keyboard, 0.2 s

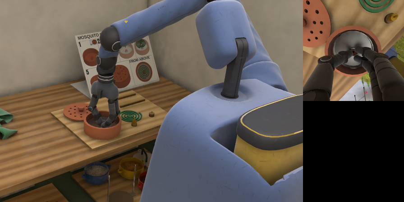R -121 855 1472, -2 100 -1, 93 1 -37, 3, tips 0 -14 177, 15 13 178, -15 11 179. Base. Camera 912, 4 45 89, 100 -9 0

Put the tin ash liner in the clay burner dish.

> a1 f2 x3
